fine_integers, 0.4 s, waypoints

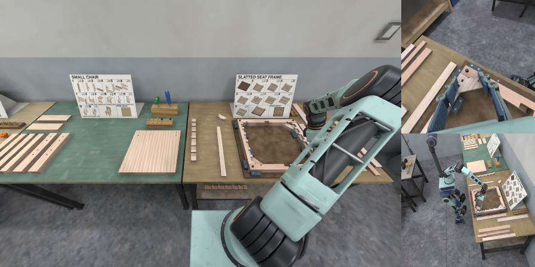R 359 -474 93, -39 -40 -83, -71 70 0, 58. Base. Head 0 49. Camera -2 135 688, 66 0 -75, 0 -100 0
35871,-47384,9292,9915,-23815,3053,5772,0,0,0,-6,8514

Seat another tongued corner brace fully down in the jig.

35984,-47333,9034,9959,-23812,3061,4804,0,-17,-1,-14,8490
